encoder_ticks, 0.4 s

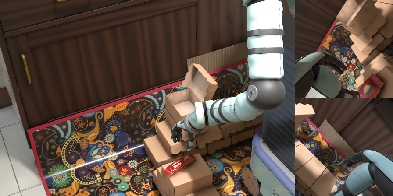R joints 36 24 -73 118 116 115 -136, 338 -20 414, 0 0 -100, 100 0 0, 81, tips 13 -10 103, 18 89 104, 3 90 105. L joints -12 15 6 91 4 -21 18, 258 408 260, -9 19 -98, -99 -15 7, 50, tips 13 -8 104, 18 -70 105, 4 -71 105. Torso joints 11. Camera -778 946 1397, 72 -29 -62, -41 -91 -5
2457,2324,1214,3387,3364,3352,501,81,13,-10,103,18,89,104,3,90,105,1909,2215,2118,3083,2094,1806,2253,50,13,-8,104,18,-70,105,4,-71,105,11

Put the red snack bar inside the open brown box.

2457,2324,1214,3387,3364,3352,501,81,13,-10,103,18,89,104,3,90,105,1902,2193,2161,3067,2086,1757,2267,50,13,-8,104,18,-70,105,4,-71,105,11
